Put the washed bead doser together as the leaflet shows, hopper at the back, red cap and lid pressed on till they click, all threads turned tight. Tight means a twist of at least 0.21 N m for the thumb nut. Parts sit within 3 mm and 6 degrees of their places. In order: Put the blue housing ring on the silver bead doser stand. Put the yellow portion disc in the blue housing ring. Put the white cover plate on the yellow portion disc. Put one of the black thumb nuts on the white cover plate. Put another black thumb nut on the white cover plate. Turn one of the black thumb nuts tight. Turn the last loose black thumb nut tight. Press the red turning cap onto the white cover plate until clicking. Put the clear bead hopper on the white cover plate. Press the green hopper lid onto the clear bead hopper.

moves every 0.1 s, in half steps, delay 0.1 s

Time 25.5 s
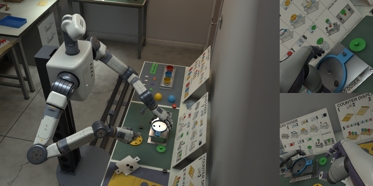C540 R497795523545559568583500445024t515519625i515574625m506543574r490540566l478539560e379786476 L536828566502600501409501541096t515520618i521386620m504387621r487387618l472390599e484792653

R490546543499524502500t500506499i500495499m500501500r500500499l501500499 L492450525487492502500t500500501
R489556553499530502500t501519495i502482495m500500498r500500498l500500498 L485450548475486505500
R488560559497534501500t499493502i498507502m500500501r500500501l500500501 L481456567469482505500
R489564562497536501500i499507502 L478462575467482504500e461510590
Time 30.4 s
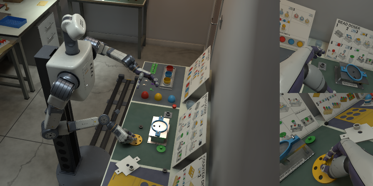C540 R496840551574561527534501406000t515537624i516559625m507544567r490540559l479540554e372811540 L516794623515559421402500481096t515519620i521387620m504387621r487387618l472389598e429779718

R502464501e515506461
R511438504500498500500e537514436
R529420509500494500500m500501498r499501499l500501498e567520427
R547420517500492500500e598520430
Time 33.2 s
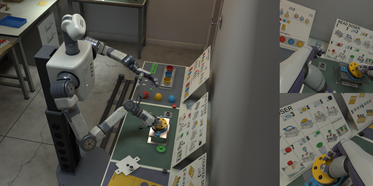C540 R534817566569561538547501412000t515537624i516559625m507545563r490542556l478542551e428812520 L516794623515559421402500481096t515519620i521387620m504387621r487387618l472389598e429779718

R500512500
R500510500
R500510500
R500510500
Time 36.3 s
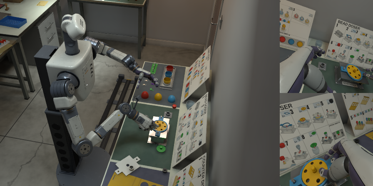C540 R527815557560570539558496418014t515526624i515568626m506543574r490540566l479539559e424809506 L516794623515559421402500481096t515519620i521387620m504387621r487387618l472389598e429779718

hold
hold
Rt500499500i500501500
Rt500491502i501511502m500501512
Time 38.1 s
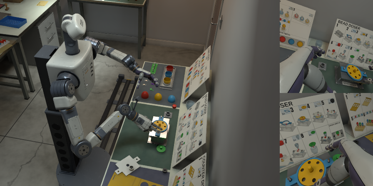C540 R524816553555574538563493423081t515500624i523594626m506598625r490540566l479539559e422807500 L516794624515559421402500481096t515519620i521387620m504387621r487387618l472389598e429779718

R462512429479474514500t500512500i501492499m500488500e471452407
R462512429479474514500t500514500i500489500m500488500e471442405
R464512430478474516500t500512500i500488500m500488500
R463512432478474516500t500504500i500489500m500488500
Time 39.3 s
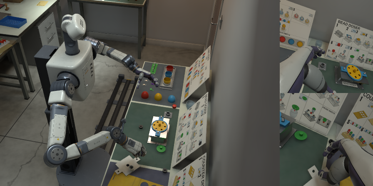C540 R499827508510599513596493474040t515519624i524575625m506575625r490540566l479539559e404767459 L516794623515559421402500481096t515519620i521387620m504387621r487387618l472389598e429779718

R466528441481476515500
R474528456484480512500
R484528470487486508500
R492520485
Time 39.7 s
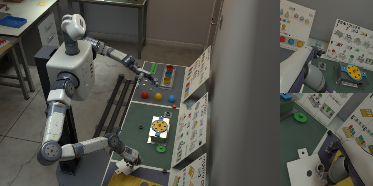C540 R494832498501600502599499488041t515519624i524575625m506575625r490540566l479539559e401761456 L516794623515559421402500481096t515519620i521387620m504387621r487387618l472389598e429779718

R499508496497498501500
hold
hold
hold
R499518502e504504501
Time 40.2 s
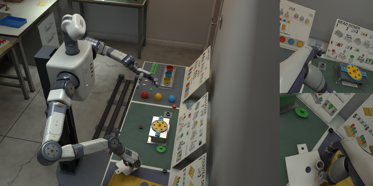C540 R493834497500600500600500490041t515519624i524575625m506575625r490540566l479539559e401761456 L516794623515559421402500481096t515519620i521387620m504387621r487387618l472389598e429779718

R497534501
R498536499
R500528500
R499516502
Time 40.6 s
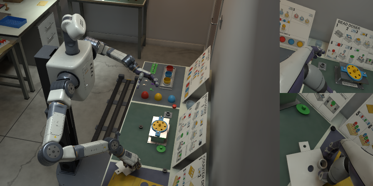C540 R493840497500600500600500490041t515519624i524575625m506575625r490540566l479539559e402764457 L516794623515559421402500481096t515519620i521387620m504387621r487387618l472389598e429779718

hold
R500500500
Rt500504500i500495500m500495500
hold
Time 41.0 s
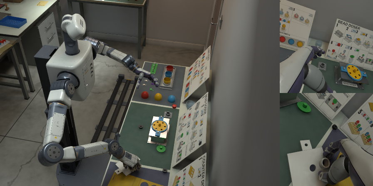C540 R493841497500600500600500490041t515519624i524575625m506575625r490540566l479539559e402764458 L516794624515559421402500481096t515519620i521387620m504387621r487387618l472389598e429779718

Rt500504500m500495500
Rt500504500i500495500m500495500
Rm500495500
Rt500503500i500495500m500495500
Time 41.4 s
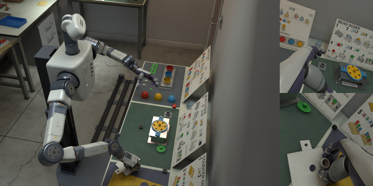C540 R493841497500600500600500490029t515524624i524569625m506568625r490540566l479539559e402764458 L516794623515559421402500481096t515519620i521387620m504387621r487387618l472389598e429779718

Rt500504500i500495500m500495500
Rt500504500i500495500m500495500
Rt500499500i500495500m500500499
Rt500504499i500498499m500497499
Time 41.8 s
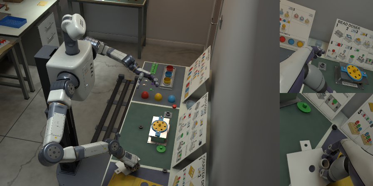C540 R493841497500600500600500490023t515526625i524564626m506564626r490540566l479539559e402764458 L516794623515559421402500481096t515519620i521387620m504387621r487387618l472389598e429779718

Rt501514496i499495498m500494497r500500498l500500498
Rt502522494i499493497m499491497r500500497
Rt501517495i499494498m499493497l501500497
Rt501515496i499493498m500492497r500500497
Rr500500497l501500498
Rl500500498
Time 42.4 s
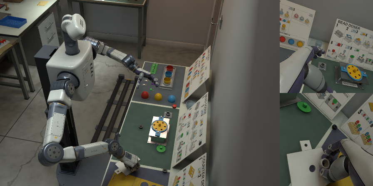C540 R493841497500600500600500490020t515528624i524563625m506563625r490540563l479539556e402764458 L516794623515559421402500481096t515519620i521387620m504387621r487387618l472389598e429779718

Rr500500497l500500498
hold
R501486503r500501497l500501498
R505462506500496500500
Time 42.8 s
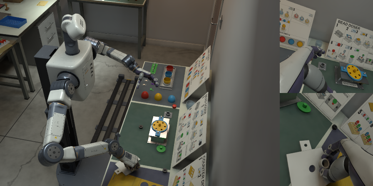C540 R493841497500600500600500490021t515527624i524563625m507563625r491540559l479540554e402764458 L516794623515559421402500481096t515519620i521387620m504387621r487387618l472389598e429779718

R519444521500490500500
R535438547502484501500r499501498l500501498
R550442566502480501500t501517495i498492498m499491497
R557448573500478500500t501520494i498491497m499490496
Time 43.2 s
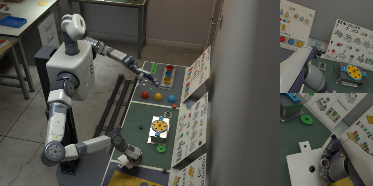C540 R499828506500600501600500501020t515528624i524563625m506563625r490541557l478541551e408764458 L516794623515559421402500481096t515519620i521387620m504387621r487387618l472389598e429779718

R560456576499478502500t502522493i498490497m499489496r500502499
R561460578500478500500
R561462580502478501500
R561464580502478501500e587522536
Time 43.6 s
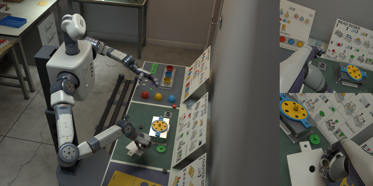C540 R512819522499600501599500517020t515528624i524563625m506563625r490543556l478541551e424773464 L516794623515559421402500481096t515519620i521387620m504387621r487387618l472389598e429779718

R563468581500478500500e588516540
R563470581501478498500e586514546
R562472583503478499500e584510552
R562476583502478501500
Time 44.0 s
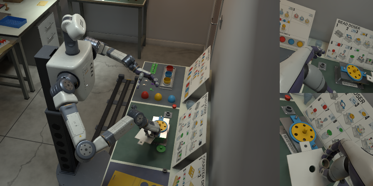C540 R525813540499600501595500533020t515528624i524563625m506563625r490543556l478541551e442775474 L516794623515559421402500481096t515519620i521387620m504387621r487387618l472389598e429780718

R564480583500478500500
R564484581501478498500
R559490578501480498500
R552498569501484498500
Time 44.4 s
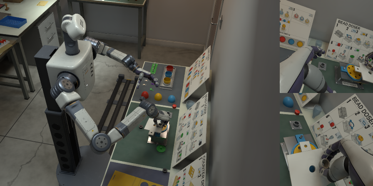C540 R537810555499600501589500546020t515528624i524563625m506563625r490543556l478541551e455776484 L516794623515559421402500481096t515519620i521387620m504387621r487387618l472389598e429779718

R538508552501486498500
R523520533500490500500
R514522517500494500500
R505516506
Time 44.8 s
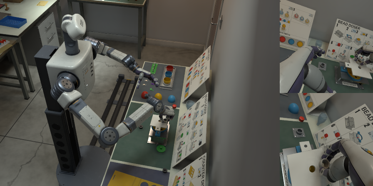C540 R544813565499600501584500554020t515528624i524563625m506563625r490543556l478541551e464776495 L516794624515559421402500481096t515519620i521387620m504387621r487387618l472389598e429779718

R500508500
Rt501521493i498489496
hold
R500500500
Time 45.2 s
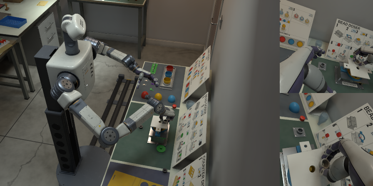C540 R544814565499600501584500554020t515528624i523563625m506563625r490543556l478541551e464776496 L516794623515559421402500481096t515519620i521387620m504387621r487387618l472389598e429779718

hold
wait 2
R500502500504500501500
R502506501510500503500
R502510501510500503500
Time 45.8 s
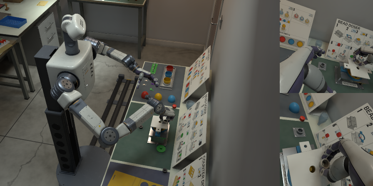C540 R544815565499600502584500554020t515528624i523562625m506563625r490543556l478541551e464777496 L516794624515559421402500481096t515519620i521387620m504387621r487387618l472389598e429779718

R500512500
R500512500
R500510500
R499510502
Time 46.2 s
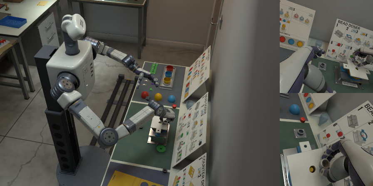C540 R544817565498600506584499554020t515528624i523562625m506563625r490543556l478541551e463778496 L516794623515559421402500481096t515519620i521387620m504387621r487387618l472389598e429779718

R500510500
R500510500
R500512500
R500512500
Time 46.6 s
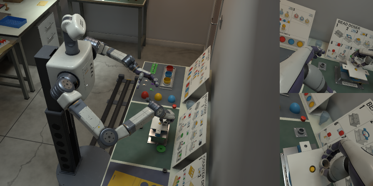C540 R544819566498600506584499554020t515528624i523562625m506563625r490543556l478541551e462779496 L516794623515559421402500481096t515519620i521387620m504387621r487387618l472389598e429779718

R500510500
R499510502
R499512502
R500510500
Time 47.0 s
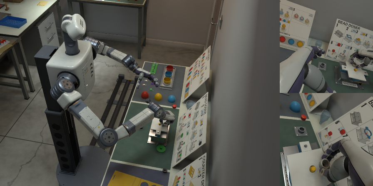C540 R544821566498600506584499554020t515528624i523562625m506563625r490543556l478541551e462780497 L516794623515559421402500481096t515519620i521387620m504387621r487387618l472389598e429779718

hold
hold
hold
R500502500
R500498500500502500500
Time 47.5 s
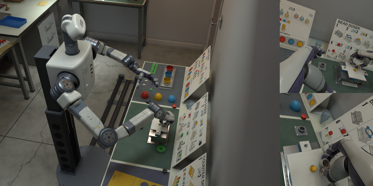C540 R544822566498600506584499554020t515528624i523563625m506563626r490543556l478541551e462780497 L516794623515559421402500481096t515519620i521387620m504387621r487387618l472389598e429779718

R500496500
R500492500500502500500
hold
hold
